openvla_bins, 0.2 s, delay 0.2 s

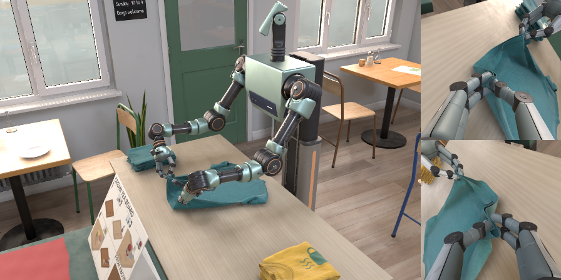R -200 172 1862, 30 91 -28, -84 39 37, 0, tips 0 -5 142, 12 7 144, -12 5 144. L -116 248 1696, -29 38 88, 41 -78 48, 0, tips 0 4 146, 12 -6 148, -12 -2 146. Base. Camera 1035, -4 -90 -43

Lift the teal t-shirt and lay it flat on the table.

133 133 123 133 150 119 0 128 128 128 128 128 128 128 128 128 127 127 135 138 118 108 0 128 128 128 128 128 128 128 128 128 128 128 128
